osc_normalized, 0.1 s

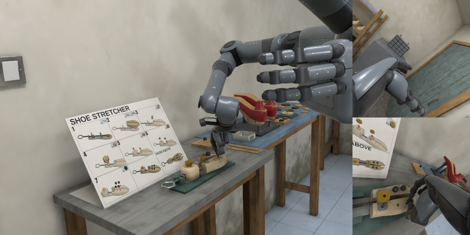R 366 -269 63, -2 -4 -100, 7 -100 4, 5, tips 17 30 107, 25 58 109, 6 45 64, -14 43 57. L 375 424 430, 88 -48 -5, -48 -88 1, 96, tips 17 13 122, 29 -106 123, 6 -107 125, -18 -107 121. Base. Camera 532 894 465, -1 -98 -22, -100 3 -6

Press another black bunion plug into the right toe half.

[-0.001, -0.004, -0.011, 0.000, 0.000, 0.000, 1.00, 0.000, 0.000, 0.000, 0.000, 0.000, 0.000, 0.000, 0.000, 0.000, 0.000, 0.000, 0.000, 0.000, 0.000, 0.000, 0.000, 0.000, 0.000, -1.00, 0.000, 0.000, 0.000, 0.000, 0.000, 0.000, 0.000, 0.000, 0.000, 0.000, 0.000, 0.000, 0.000, 0.000, 0.000]
